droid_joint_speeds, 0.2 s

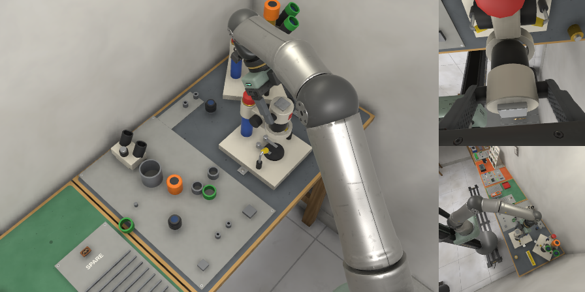R joints 25 46 -2 69 -13 97 -25, 488 -284 207, -57 1 -82, -1 -100 0, 80. Torso joints 507. Base. Camera 113 361 1118, 37 -42 -83, -74 -67 1

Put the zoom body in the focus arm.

[0.00, 0.03, 0.00, 0.01, 0.00, -0.03, 0.01, 0.37, 0.000, 0.000, 0.000, 0.00]
